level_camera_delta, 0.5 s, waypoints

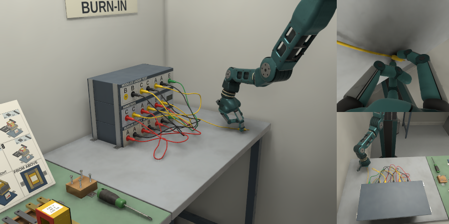R 310 578 1403, 40 91 -5, 91 -41 -12, 30, tips 0 29 106, 17 10 152, -17 10 152. Base. Camera 1441, 0 34 94, 100 1 0

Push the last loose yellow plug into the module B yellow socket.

R499502502498506482499t500500500i500500500m500500500 B500500500
